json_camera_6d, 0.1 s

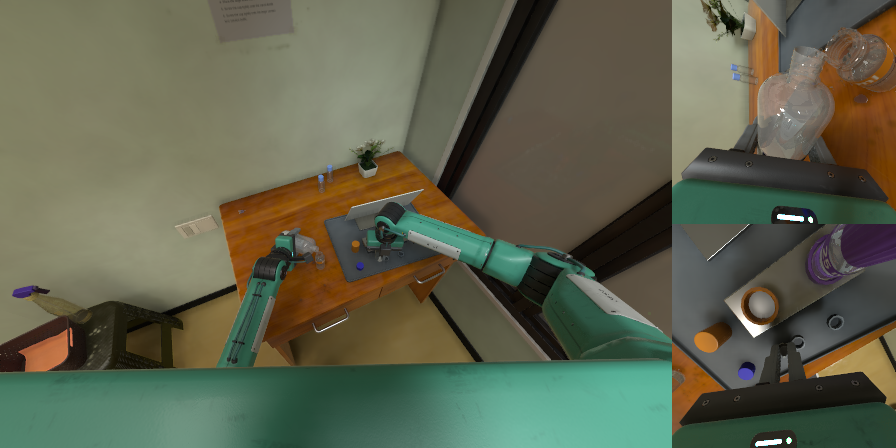R 154 112 859, 0 62 79, 100 4 -4, 11. L -136 55 867, 22 -35 91, 0 93 36, 59. Base. Head -1 52. Camera 776, 0 -62 -79
{"right": {"position": [0.154, 0.112, 0.859], "rotation": [0.054, -0.784, 0.618, 0.999, 0.040, -0.035], "gripper": 0.011}, "left": {"position": [-0.136, 0.055, 0.867], "rotation": [0.976, 0.082, -0.200, -0.004, 0.931, 0.364], "gripper": 0.059}, "base": [0.000, 0.000, 0.000], "head": [-0.019, 0.903]}

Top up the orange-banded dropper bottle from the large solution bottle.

{"right": {"position": [0.154, 0.112, 0.859], "rotation": [0.053, -0.784, 0.618, 0.999, 0.040, -0.035], "gripper": 0.008}, "left": {"position": [-0.135, 0.053, 0.866], "rotation": [0.960, 0.022, -0.278, 0.069, 0.947, 0.314], "gripper": 0.054}, "base": [0.000, 0.000, 0.000], "head": [-0.019, 0.902]}
